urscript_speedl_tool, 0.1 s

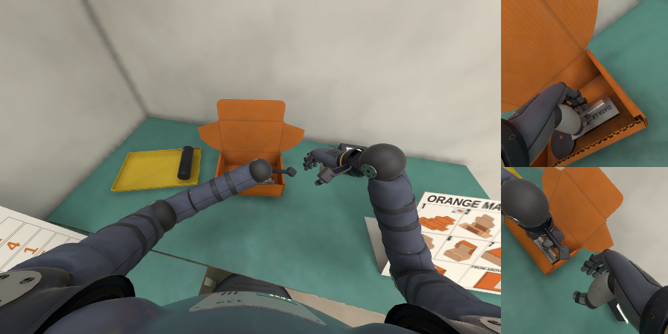R 201 436 315, -2 100 7, -32 -7 94, 44, tips 15 17 125, 21 76 126, 4 77 125, -12 77 122, -27 79 109. L 44 592 403, -1 100 0, -4 0 -100, 8, tips 16 -39 122, 21 -62 125, 4 -62 124, -13 -62 121, -27 -61 109. Base. Head 5 52. Camera 630, 0 78 62, 100 0 0

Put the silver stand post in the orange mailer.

speedl(in_tool([0.000, 0.000, 0.000, 0.00, 0.00, 0.00]), a=5) # right
rq_move(137) # right
set_thumb([0.000, 0.000, 0.000]) # right
set_index([0.000, 0.000, 0.000]) # right
set_middle([0.000, 0.000, 0.000]) # right
set_ring([0.000, 0.000, 0.000]) # right
set_little([0.000, 0.000, 0.000]) # right
speedl(in_tool([0.000, 0.000, 0.000, 0.00, 0.00, 0.00]), a=5) # left
rq_move(255) # left
set_thumb([0.010, 0.140, 0.060]) # left
set_index([0.010, -0.080, 0.030]) # left
set_middle([0.000, -0.040, 0.020]) # left
set_ring([0.000, -0.010, 0.010]) # left
set_little([0.000, 0.000, 0.000]) # left
set_base([0.000, 0.000, 0.00])
set_head([0.00, 0.00])
